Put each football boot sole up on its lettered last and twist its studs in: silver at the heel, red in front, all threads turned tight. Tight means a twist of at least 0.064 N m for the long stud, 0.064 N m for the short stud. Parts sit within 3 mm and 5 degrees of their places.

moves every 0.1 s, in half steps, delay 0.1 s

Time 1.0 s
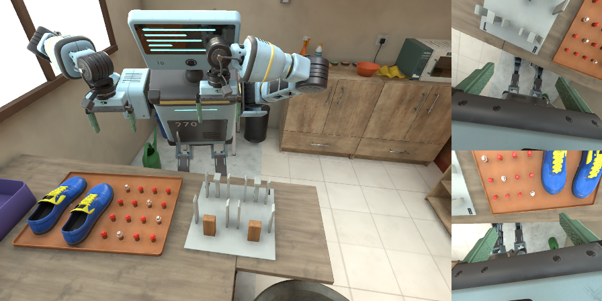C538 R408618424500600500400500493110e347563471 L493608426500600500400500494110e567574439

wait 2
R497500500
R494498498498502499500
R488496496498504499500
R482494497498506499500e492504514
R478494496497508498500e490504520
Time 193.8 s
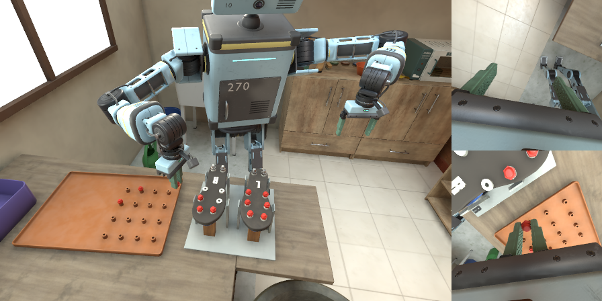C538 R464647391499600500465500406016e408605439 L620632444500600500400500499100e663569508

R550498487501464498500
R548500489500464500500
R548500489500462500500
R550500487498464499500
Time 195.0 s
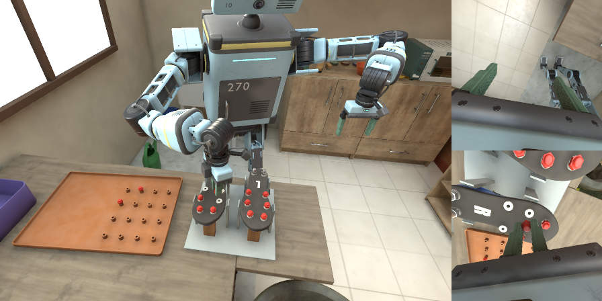C538 R495646383499600500544500410016e433606425 L620632444500600500400500499100e663569508

R507500498
R503500500
hold
hold
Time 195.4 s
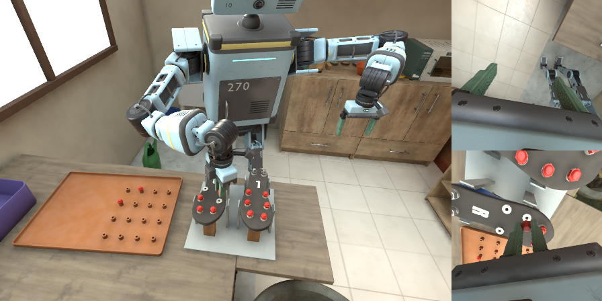C538 R497646382500600500548500412016e434606425 L620632444500600500400500499100e663569508

R497516500
R494534498
R494534498
R497524500
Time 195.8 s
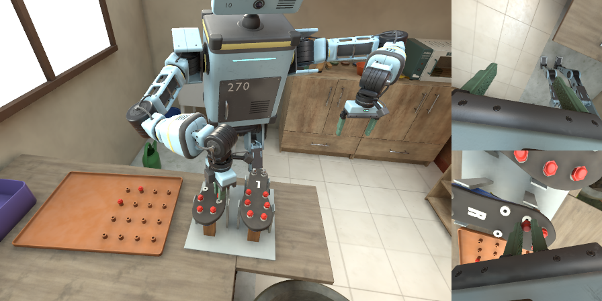C538 R496652382500600500548500412016e433608425 L620632444500600500400500499100e663569508

R499520502
R500518500497504500500
R500512500497530500500e499502502
R500504500500560500500
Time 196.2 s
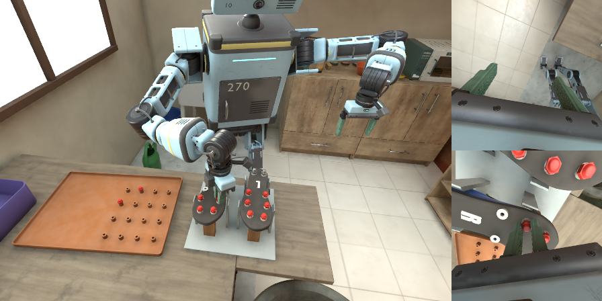C538 R496655382500600499539499408016e433609426 L620632444500600500400500499100e663569508

R500502500500586500500
R500502500500600500500
R500502500500604500500
R500502500499606502500
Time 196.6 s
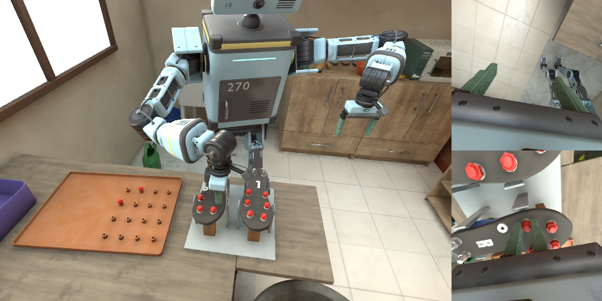C538 R496655382500600500469500405016e434612427 L620632444500600500400500499100e663569508

R500502500499608502500e505512504
R500502500500608500500
R500500500498606499500
R500500500497606500500
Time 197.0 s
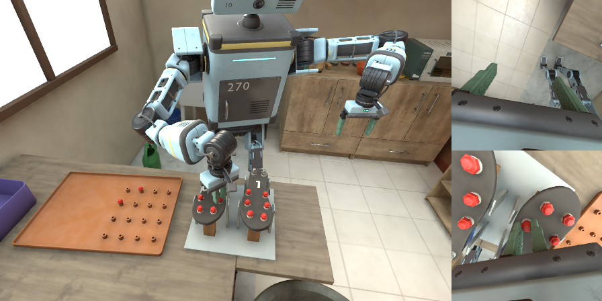C538 R496655382500600500409500458016e436616428 L620632444500600500400500499100e663569508

R500500500499608502500
R502500501499606502500e508512503
R502500501499600502500e495490496
R500500500497592500500e489476492
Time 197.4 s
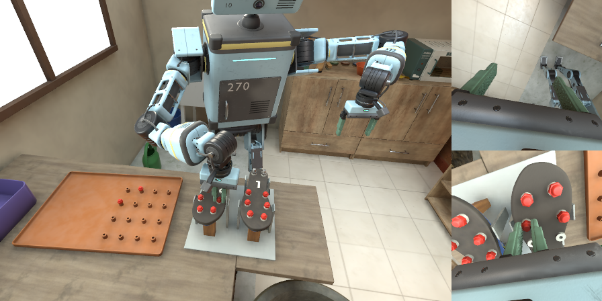C538 R496655382500600500407500536016e437617428 L620632444500600500400500499100e663569508

R498500499497580500500e488474493
R498500499497566500500
R500500500500552500500
R500500500500538500500
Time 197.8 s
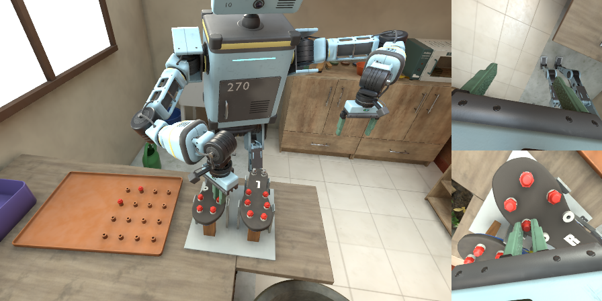C538 R496655382500600500440500580016e435615428 L620632444500600500400500499100e663568508

R500498500499520502500
hold
R500500500500502500500
hold
hold
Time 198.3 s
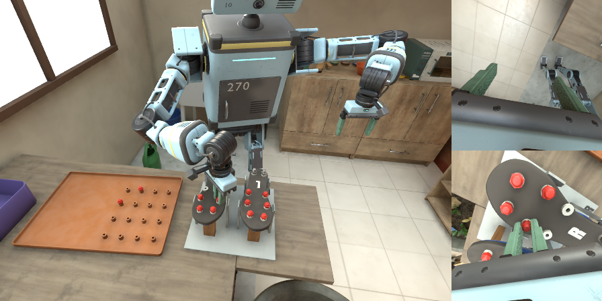C538 R496655382500600500444500583016e436616428 L620632444500600500400500499100e663568508

R500498500500500500510
R500498500500500500509
hold
hold
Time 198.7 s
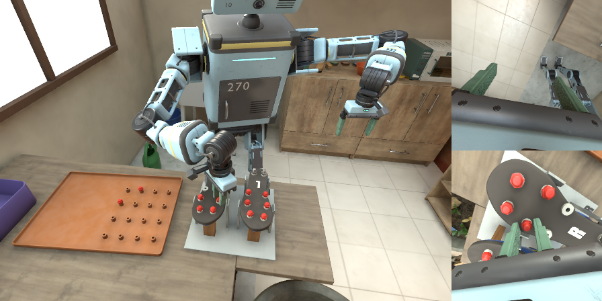C538 R496655382500600500444500583025e436616428 L620632444500600500400500499100e663568508

R500498500e494490498
R492474504500498500500e480468493
R477452510500492500500e466458495
R450458523500484500500e438456509
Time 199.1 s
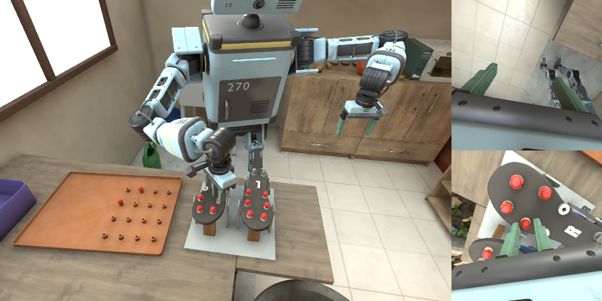C538 R494650383500600500442500581025e432610427 L620632444500600500400500499100e663569508

R424476535500474500500e415466527
R410490540501470498500e409480542
R408498544503470500500
R411500543503470500500
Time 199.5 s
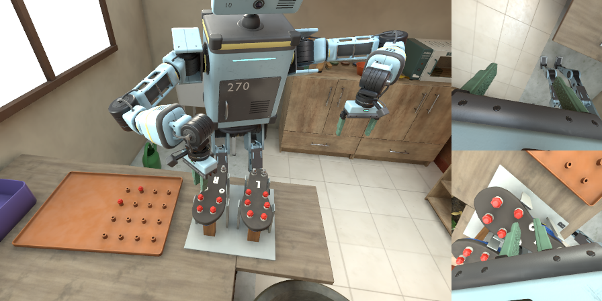C538 R475647392500600500426500567025e413604435 L620632444500600500400500499100e663569508

R411504543501470498500
R411514543500470500500
R413522543502472501500
R415532541502472501500
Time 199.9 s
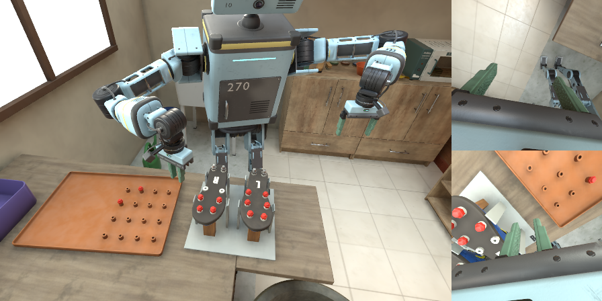C538 R456650401500600500413500549025e396601450 L620632444500600500400500499100e663569508

R416536540500472500500
R416538540501472498500
R416538540503472500500
R419540539502474501500
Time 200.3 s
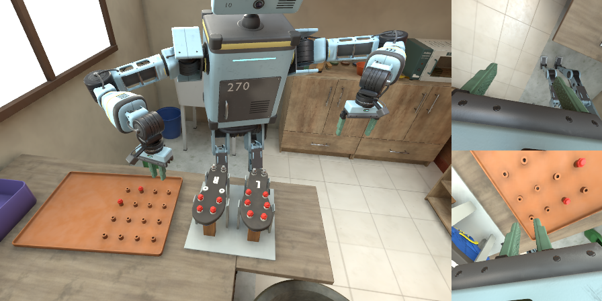C538 R437658410500600500404500529025e385594466 L620632444500600500400500499100e663569508

R421542539500474500500
R425552537500476500500
R435562531500478500500
R449558525500482500500
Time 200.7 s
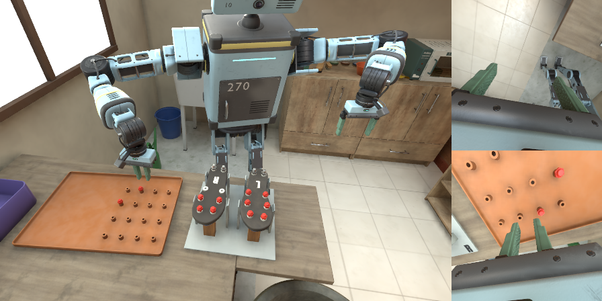C538 R421670418500600500401500510025e380586476 L620632444500600500400500499100e663569508

R464544515500488500500
R481524508
hold
hold
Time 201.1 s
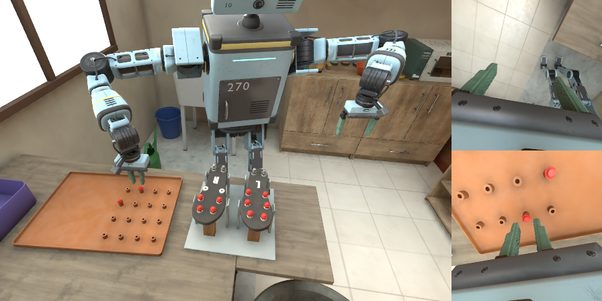C538 R416676420500600500400500505025e379586478 L620632444500600500400500499100e663569508

hold
R503522500
R504542501
R503544502
R499532502502502501500
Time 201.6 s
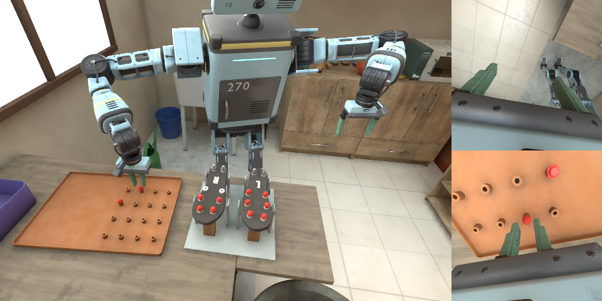C538 R417682420500600500400500505025e380589476 L620632444500600500400500499100e663569508

R500518500
R500506500
hold
R500500500500500500475
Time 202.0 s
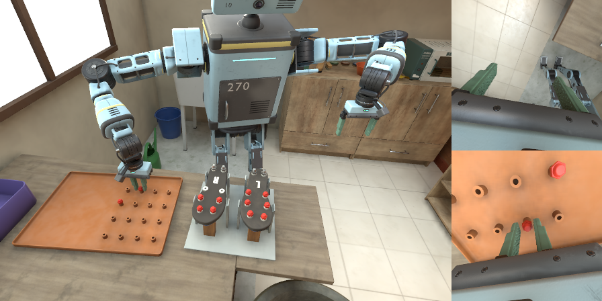C538 R417685420500600500400500506025e381590475 L620632444500600500400500499100e663569508

R500500500
hold
hold
R500494500
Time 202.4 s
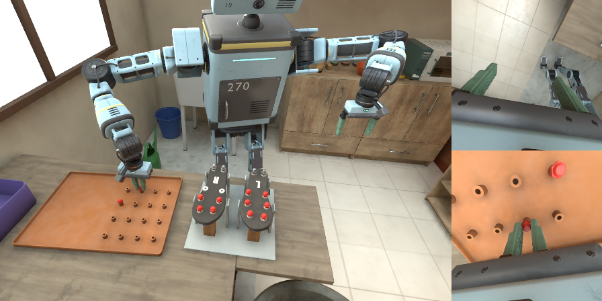C538 R417685420500600501400500506016e381590475 L620632444500600500400500499100e663569508

R504468498500496500500
R514440495498492499500
R527424490500480500500
R540422487500468500500
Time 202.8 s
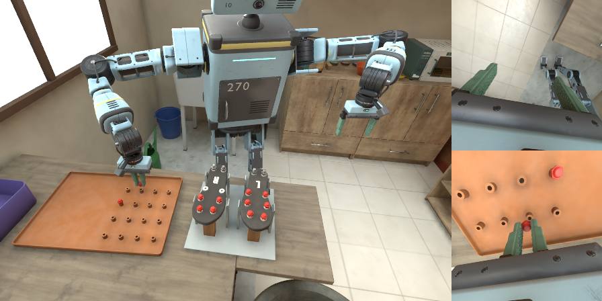C538 R420674419500600500400500498016e380587477 L620632444500600500400500499100e663569508

R545436483501464498500
R548450483503464500500
R548464483502462501500
R546474485500462500500
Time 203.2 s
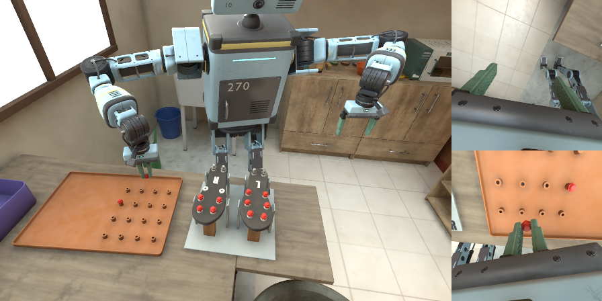C538 R431661415499600500406500466016e381589473 L620632444500600500400500499100e663569508

R546480485501464498500
R548480483501464498500
R548480483500464500500
R546478485500464500500
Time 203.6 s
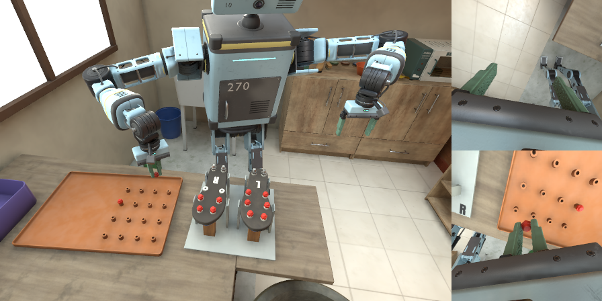C538 R440657412500600500417500444016e385595465 L620632444500600500400500499100e663569508

R546478485500462500500e520512463
R548480483500462500500e524512461
R548480483501464498500
R546478485501464498500
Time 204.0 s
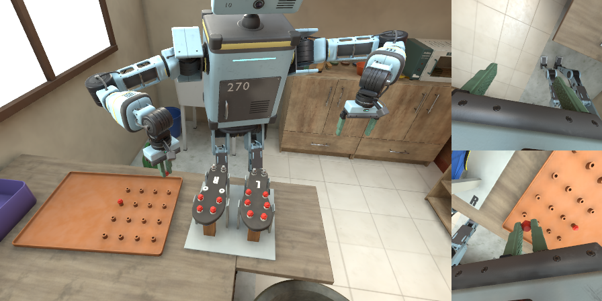C538 R451652409500600500436500423016e390598457 L620632444500600500400500499100e663568508

R548482486500464500500
R548482486500464500500
R546484485500462500500
R546488485500462500500
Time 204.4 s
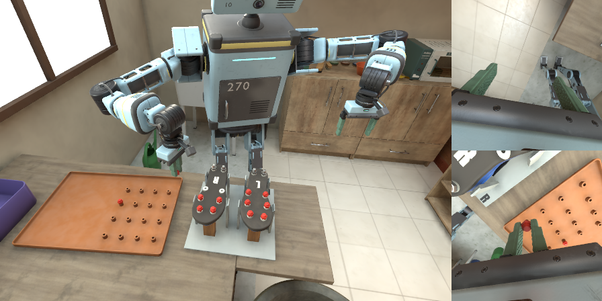C538 R462648405500600500465500406016e397601449 L620632444500600500400500499100e663568508

R546492485500464500500
R546496485500464500500
R546498485500462500500
R546500485500462500500
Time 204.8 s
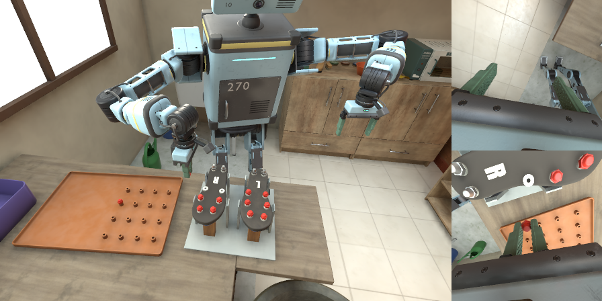C538 R471647403500600500489500401016e406604441 L620632444500600500400500499100e663568508

R546500485500464500500
R546500485501464498500
R546500485501464498500
R546500485500464500500
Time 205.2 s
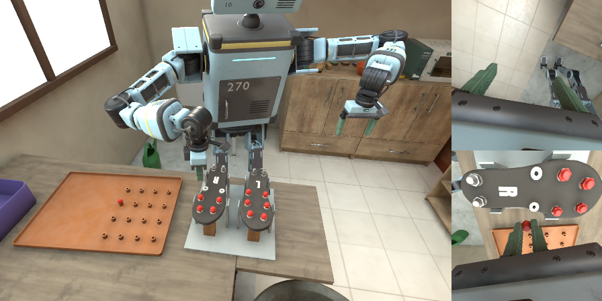C538 R482647399500600500517500402016e414605434 L620632444500600500400500499100e663568508

R552500484500462500500
R553500482500462500500
R549498484500464500500
R541498488498464499500
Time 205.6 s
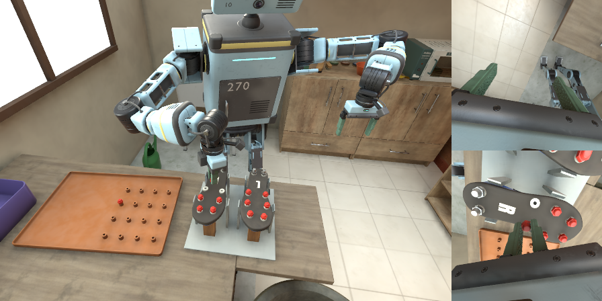C538 R493647396499600500545501411016e425606429 L620632444500600500400500499100e663568508

R532498491498470499500
R523500492500480500500
R514500495500488500500
R507500498
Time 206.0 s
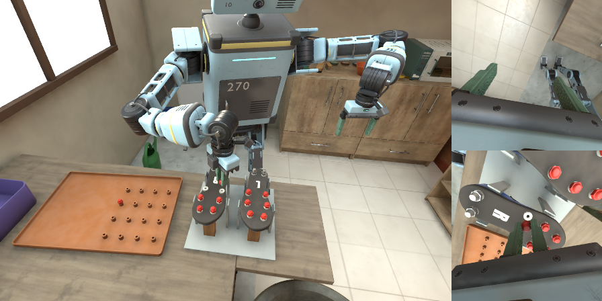C538 R498647394500600500560500420016e430605426 L620632444500600500400500499100e663568508

hold
hold
hold
R498516499
R496532499
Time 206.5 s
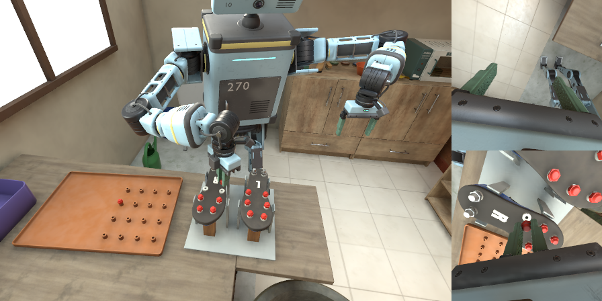C538 R498648394500600499560500420016e430606426 L620632444500600500400500499100e663568508

R496534499
R498526499501498498500
R498520499
R500518500500506500500e498500499
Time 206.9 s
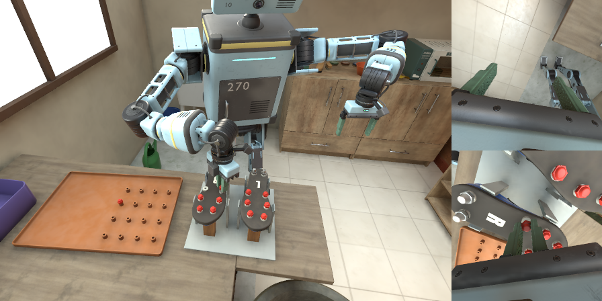C538 R498654393500600500560500420016e429609428 L620632444500600500400500499100e663568508

R500510500499532502500
R500502500499560502500
R500502500500586500500
R500502500500600500500
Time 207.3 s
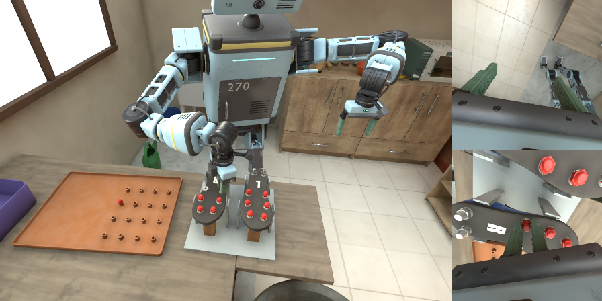C538 R498655393500600500522500402016e430610428 L620632444500600500400500499100e663569508

R500502500499606502500
R500502500499606502500
R500502500500606500500
R500502500500608500500e505512504
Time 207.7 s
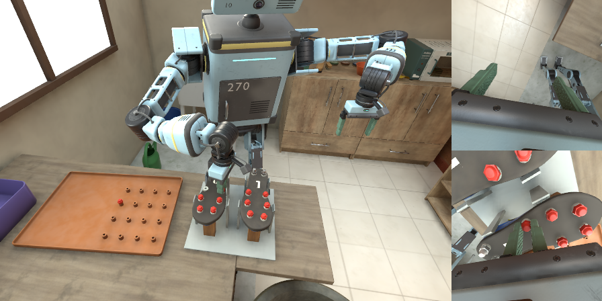C538 R498655393500600500444500417016e431614429 L620632444500600500400500499100e663569508

R500500500499608502500
R500500500499606502500
R500500500500606500500
R500500500500606500500e505514504
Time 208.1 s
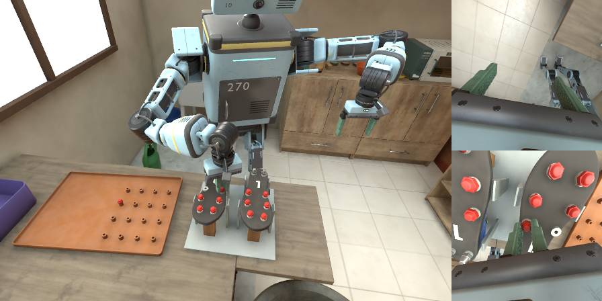C538 R498655393500600500401500484016e432618430 L620632444500600500400500499100e663569508

R500500500499600502500e495488496
R500500500499592502500e490476493
R500500500500580500500e489476494
R500500500500566500500e494482495
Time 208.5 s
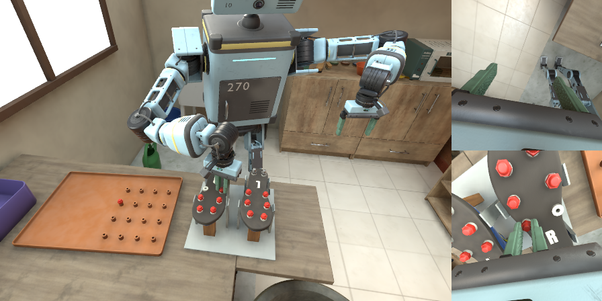C538 R498655393500600501418500557016e431614429 L620632444500600500400500499100e663569508

R500500500500552500500
R500500500500538500500
R500500500500520500500
hold
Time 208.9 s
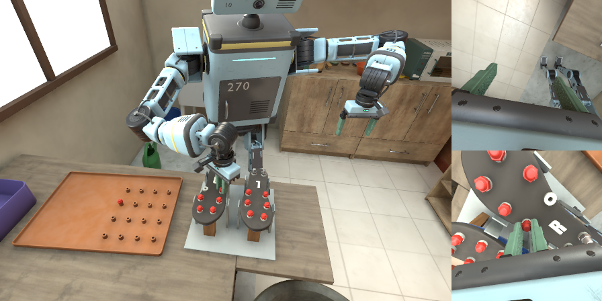C538 R498655393500600500433500574016e431614429 L620632444500600500400500499100e663569508

R500500500500502500500
hold
hold
R500500500502510501500
R500500500502520501500
